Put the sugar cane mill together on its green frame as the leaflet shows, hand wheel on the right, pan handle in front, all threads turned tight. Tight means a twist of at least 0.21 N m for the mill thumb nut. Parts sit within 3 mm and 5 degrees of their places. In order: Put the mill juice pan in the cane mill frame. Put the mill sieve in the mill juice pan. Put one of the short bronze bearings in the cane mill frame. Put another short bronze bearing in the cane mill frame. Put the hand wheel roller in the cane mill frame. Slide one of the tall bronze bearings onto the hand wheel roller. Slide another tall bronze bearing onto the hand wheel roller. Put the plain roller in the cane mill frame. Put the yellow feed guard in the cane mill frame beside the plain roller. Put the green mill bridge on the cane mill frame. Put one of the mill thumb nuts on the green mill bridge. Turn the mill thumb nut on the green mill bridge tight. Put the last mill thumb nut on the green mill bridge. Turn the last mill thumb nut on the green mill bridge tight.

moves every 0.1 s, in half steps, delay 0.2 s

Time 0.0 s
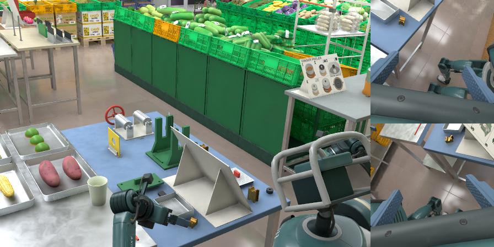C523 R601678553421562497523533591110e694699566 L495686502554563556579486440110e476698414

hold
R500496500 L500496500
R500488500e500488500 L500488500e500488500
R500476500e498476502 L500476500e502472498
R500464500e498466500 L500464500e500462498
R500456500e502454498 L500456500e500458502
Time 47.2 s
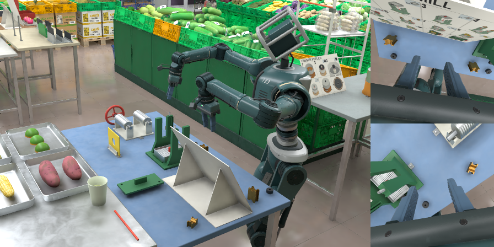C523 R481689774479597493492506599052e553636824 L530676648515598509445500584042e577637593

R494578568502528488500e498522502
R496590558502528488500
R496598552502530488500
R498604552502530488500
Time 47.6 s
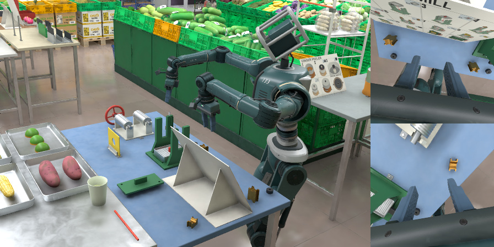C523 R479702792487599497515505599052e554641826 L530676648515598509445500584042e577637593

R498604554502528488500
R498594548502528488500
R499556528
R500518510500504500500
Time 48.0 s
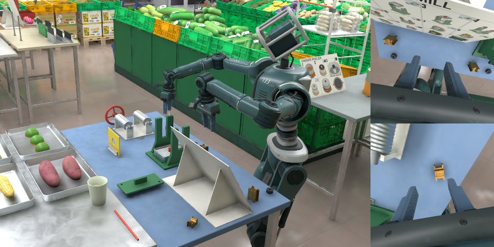C523 R478725804497600500537502593052e550651823 L530676648515598509445500584042e577637593

hold
hold
hold
hold
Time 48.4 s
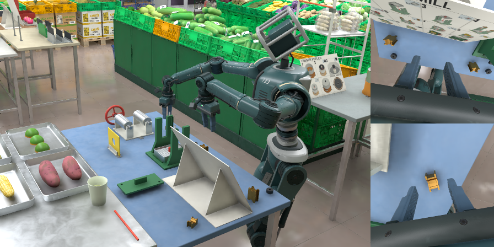C523 R478732808500600500544500590052e549655821 L530676648515598509445500584042e577637593

R496528498500498500500
R494554496500496500500
R496558494500496500500
R498548496500496500500
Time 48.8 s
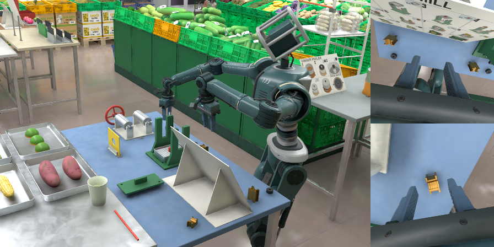C523 R478736807500600500543500590052e548656820 L531676648515598509445500584042e577637593

R500538500
R500530500
R500516500
hold
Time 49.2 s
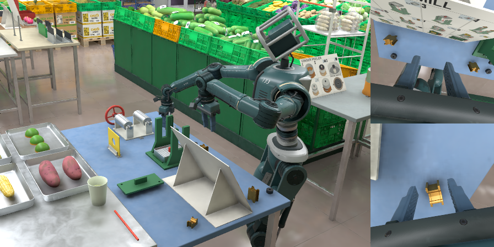C523 R477746807500600500541500591052e546662816 L530676648515598509445500584042e577637593

R500500500
R500500500500500500460
R500500500500500500460
R500500500500500500460
R500500500500500500460
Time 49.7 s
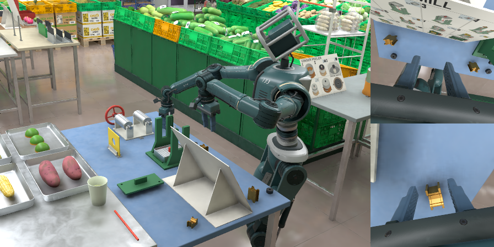C523 R477747807500600500541500591049e546663816 L530676648515598509445500584042e577637593

hold
hold
R500496500
R500476500
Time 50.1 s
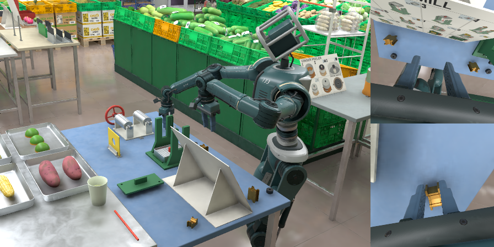C523 R477747807500600500541500591024e546663816 L530676648515598509445500584042e577637593

R500456500
R500466500
hold
hold
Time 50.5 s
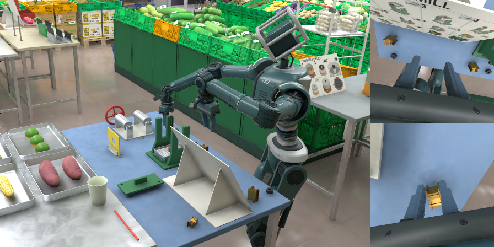C523 R477743807500600500541500591024e547661818 L530676648515598509445501584042e577637593

R497454470500484500500
R496408442500468500500
R494390432500464500500
R496398430500464498500e492444486
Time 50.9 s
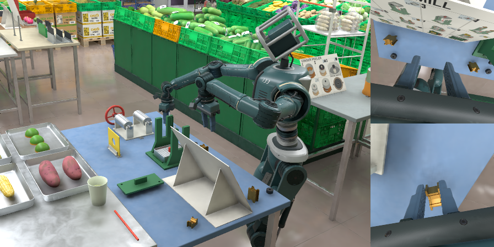C523 R477738804500600499536501593024e547658818 L530676648515598509445501584042e577637593

R493404424500462500500
R493414418500462500500
R493428408500462500500
R492440398500464500500
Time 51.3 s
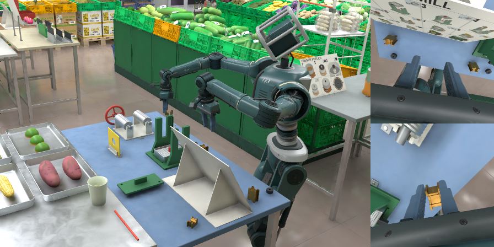C523 R476715789499600500509500600024e545646816 L530676648515598509445501584042e577637593

R492452392500464498500
R492460384498464500500
R492464380498464500500
R492464380500462500500
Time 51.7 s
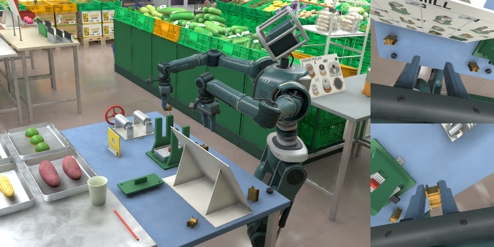C523 R475701767500600500480500598024e540640805 L530676648515598509445501584042e577637593

R492466382500462500500
R492468390500466500500
R496480432500480500500
R499494478
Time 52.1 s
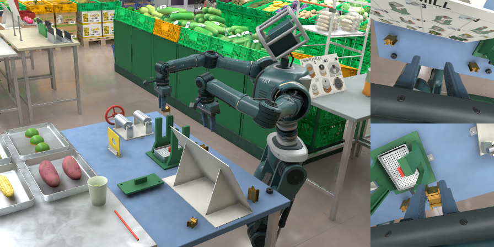C523 R474693741500600500453500588024e534638786 L530676648515598509445501584042e577637593

hold
R500500504
R500502502
R496516504500500502500 L500500498
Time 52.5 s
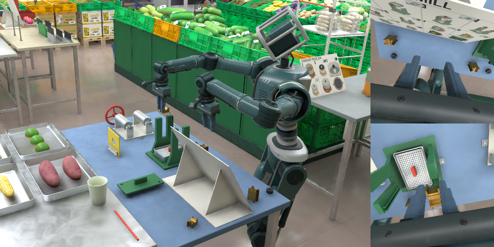C523 R474691732500600500445500584024e534637778 L530676648515598509445501584042e577637593

R492530510
R494530508
R498522504
R500512500
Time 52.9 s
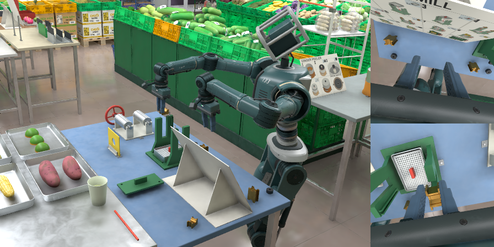C523 R473694733499600500445500584024e533639779 L530676648515598509445500584042e577637593

R500508500
R502506498
R504506496500502500500
R504506492
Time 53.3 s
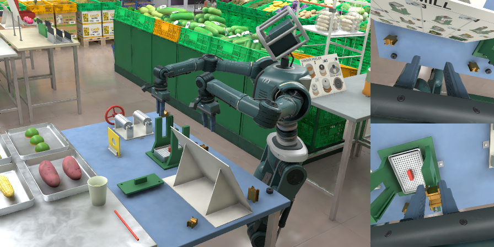C523 R473697733499600500445500584024e533641779 L530676648515598509445500584042e577637593

R506506490
hold
R502508498
R500508502
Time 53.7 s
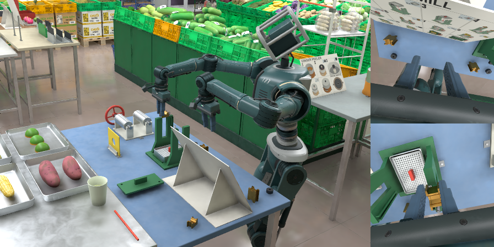C523 R474698732499600500446500584024e533641779 L530676648515598509445500584042e577637593

R498508504
R496506504
hold
hold
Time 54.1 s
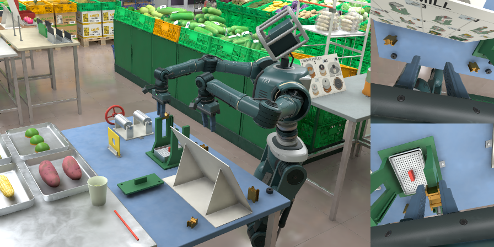C523 R474700732499600499446500584024e533642779 L530676648515598509445500584042e577637593

hold
R498524502
R498550502
R498564502
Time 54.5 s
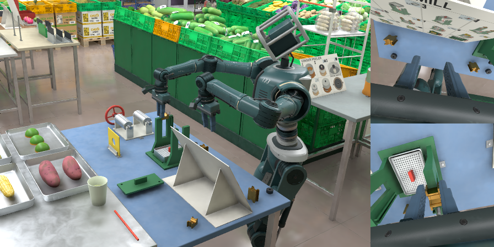C523 R473700732499600499446500584024e533642779 L530676648515598509445500584042e577637593

R498562502
R498560502
R498558502
R498546502
